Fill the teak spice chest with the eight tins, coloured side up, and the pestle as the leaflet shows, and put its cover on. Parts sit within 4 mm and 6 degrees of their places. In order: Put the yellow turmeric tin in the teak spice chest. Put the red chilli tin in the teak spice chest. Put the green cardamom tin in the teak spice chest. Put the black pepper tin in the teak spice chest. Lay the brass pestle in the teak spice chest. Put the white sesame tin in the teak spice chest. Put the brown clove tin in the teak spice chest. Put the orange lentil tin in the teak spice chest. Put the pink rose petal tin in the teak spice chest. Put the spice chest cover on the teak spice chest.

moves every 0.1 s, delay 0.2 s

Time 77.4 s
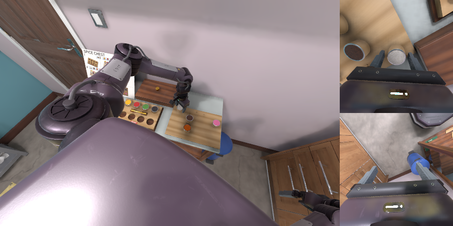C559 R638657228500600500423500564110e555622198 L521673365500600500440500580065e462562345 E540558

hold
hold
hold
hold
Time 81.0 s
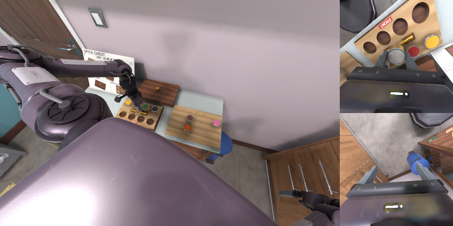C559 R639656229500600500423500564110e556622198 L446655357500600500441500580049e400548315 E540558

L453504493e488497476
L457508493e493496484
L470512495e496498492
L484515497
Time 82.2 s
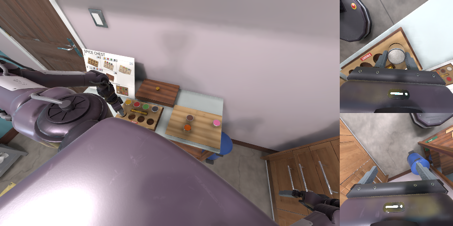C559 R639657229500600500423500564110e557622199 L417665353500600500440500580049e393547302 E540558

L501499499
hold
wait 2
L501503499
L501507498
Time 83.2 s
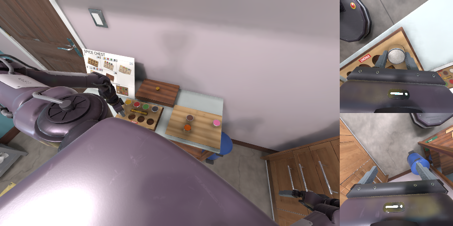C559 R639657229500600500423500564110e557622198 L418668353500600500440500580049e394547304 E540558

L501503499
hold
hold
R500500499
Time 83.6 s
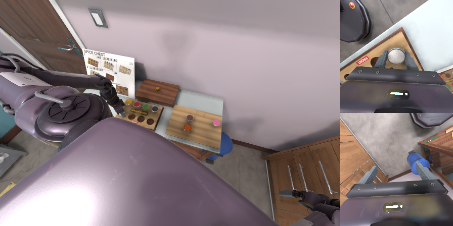C559 R639657229500600500423500564110e556622199 L418671354500600500440500580049e395547307 E540558

hold
hold
hold
L500490498
L501481498500500500503
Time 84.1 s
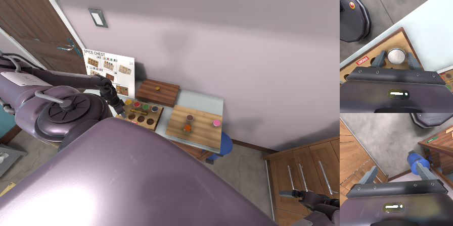C559 R639657229500600500423500564110e557622198 L418672353500600500440500580062e395548307 E540558

L505478498
L513480498
L528485497
L543489496e504505510
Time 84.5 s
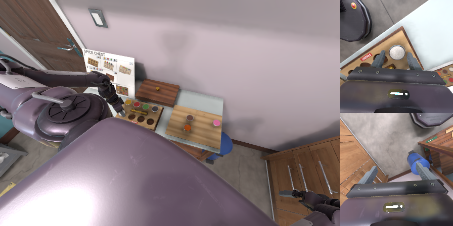C559 R639657229500600500423500564110e557622198 L419665353500600500440500580064e393546303 E540558

L551494495
L553497494
L553499494
L554499494
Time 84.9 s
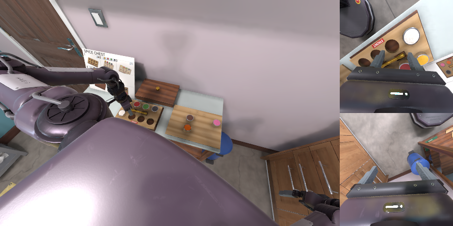C559 R639656229500600500423500564110e557622199 L433660352500600500440500580065e395548307 E540558

L554499494
L554499494
L554499494e536504535
L554499494e541502534
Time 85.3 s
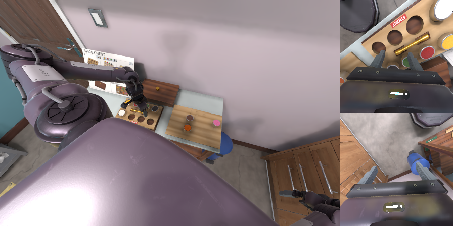C559 R639656229500600500423500564110e556622198 L460660350500600500440500580065e405550321 E540558

L553499495e544502531
L553499494
L554499494
L554499494
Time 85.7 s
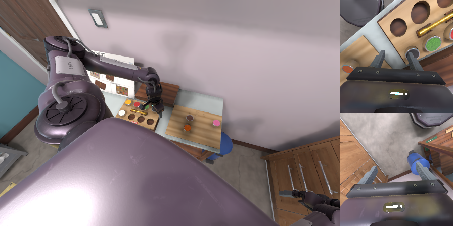C559 R639657229500600500423500564110e556622198 L484661347500600500440500580065e422551336 E540558

L553499494
L553499494e551505511
L553500495e553502508
L551501495
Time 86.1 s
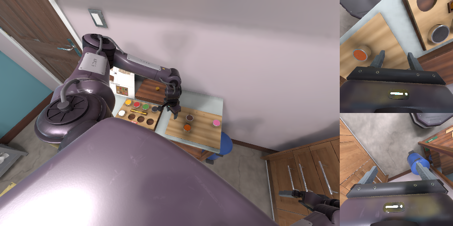C559 R639657228500600500423500564110e556622198 L508661345500600500440500580065e443554344 E540558

L543504495
L534507496
L519510498
L507510499
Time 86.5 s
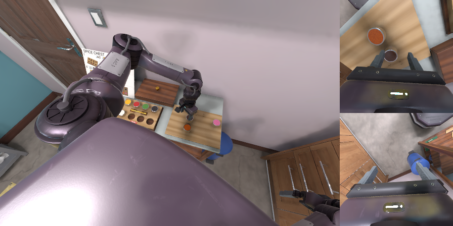C559 R638656228500600500423500564110e555622198 L529661343499600500440500580065e465556346 E540558

L501506500
hold
hold
hold
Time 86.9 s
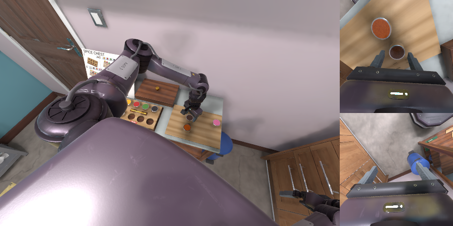C559 R638656228500600500423500564110e555622198 L535665343500600500440500580065e471559345 E540558

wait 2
L498500499
hold
L498499500
hold
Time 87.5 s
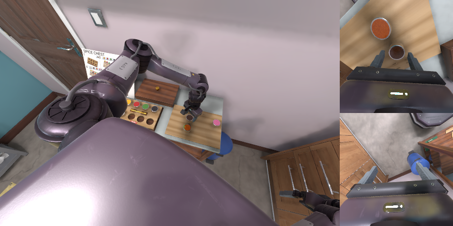C559 R638656228500600500423500564110e555622198 L535665343500600500440500580065e471559345 E540558

hold
hold
L500506500
L500513500
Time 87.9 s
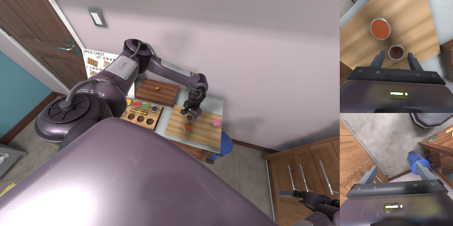C559 R638656228500600500423500564110e555622198 L535665343500600500440500580065e471559345 E540558

L500514500
L500511501
L499506500
hold
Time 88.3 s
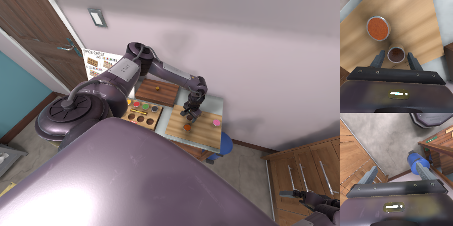C559 R638656228500600500423500564110e555622198 L535670343500600500440500580065e472561344 E540558

L499500499
L499500499500500500476
hold
hold
hold
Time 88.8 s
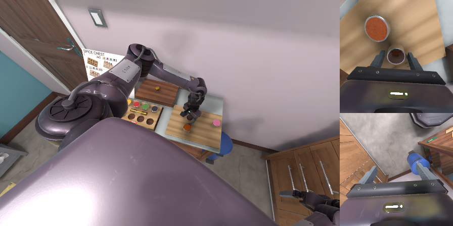C559 R638656228500600500423500564110e555622198 L535672343500600500440500580065e473562344 E540558

hold
hold
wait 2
L499490499
L499480499
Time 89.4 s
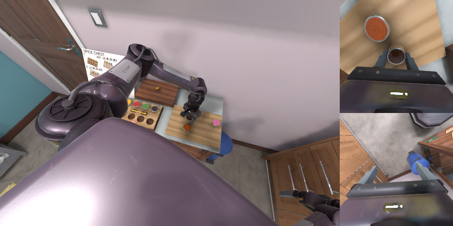C559 R638656228500600500423500564110e555622198 L535672343500600500440500580049e472562344 E540558

L498473500e495484503
L493470500
L482473501
L470479500
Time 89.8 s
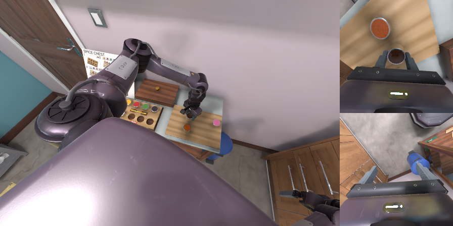C559 R638656228500600500423500564110e555622198 L535663343500600500440500580049e470559345 E540558

L458487501
L450493502
L447497502500500500500
L447499502e452494490
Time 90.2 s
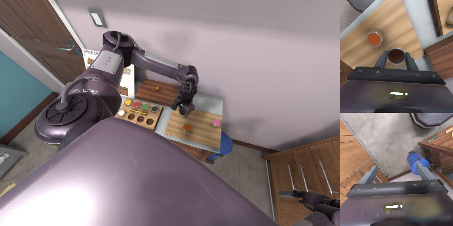C559 R638657228500600500423500564110e555622198 L520655344500600500440500580049e456553346 E540558

L448500501e454492487
L449499502
L448499502
L448500501
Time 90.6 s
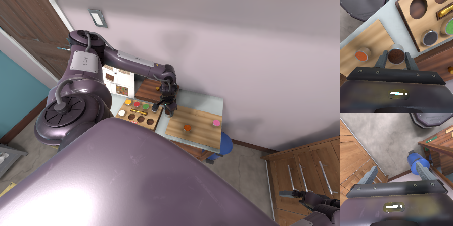C559 R639657228500600500423500564110e556622198 L497655345500600500440500580049e434551342 E540558

L448500501
L448499502
L448499501
L449499501
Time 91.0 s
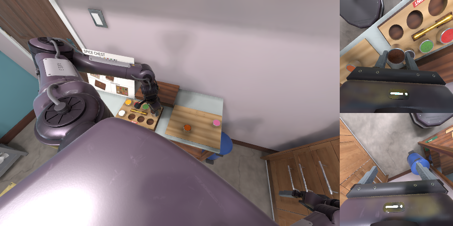C559 R639657229500600500423500564110e556622198 L474655347500600500440500580049e414550330 E540558

L449500501
L450501501
L453504501e483499470
L458508501e489500478
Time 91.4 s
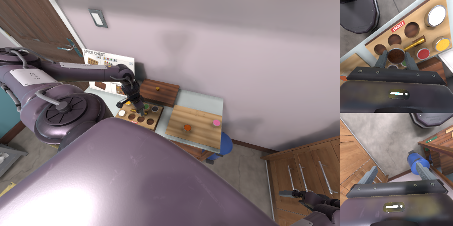C559 R639657229500600500423500564110e556622198 L451656348500600500440500580049e399549314 E540558

L472513501e495499491
L485515500e501499502
L494515499e503500506
L498513499e504502507
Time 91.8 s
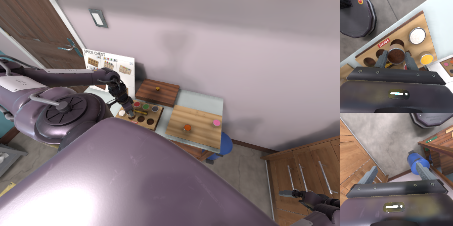C559 R639656229500600500423500564110e557622199 L435660349500600500440500580049e394548304 E540558

L501506499
hold
L500499498
hold
